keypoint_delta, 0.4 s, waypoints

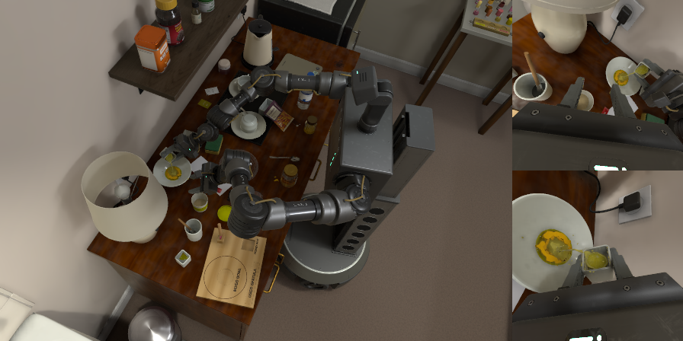R -298 1360 868, -83 48 -29, -50 -87 -4, 44. L -170 1274 694, -70 71 11, 1 -15 99, 50. Base. Camera 1458, 5 86 51, 100 -6 0

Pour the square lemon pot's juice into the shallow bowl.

R510505488473473523498488504 L500500500 B500500500
